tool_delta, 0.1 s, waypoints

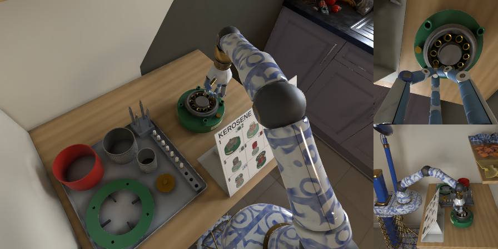R 149 637 564, -1 100 -1, -47 0 88, 6, tips 0 -12 146, 9 5 145, -10 5 145. Base. Camera 1636, 4 84 54, 100 -5 0

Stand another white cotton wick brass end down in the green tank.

R502500501502499500494t500508496i489493493m511494494 B500500501
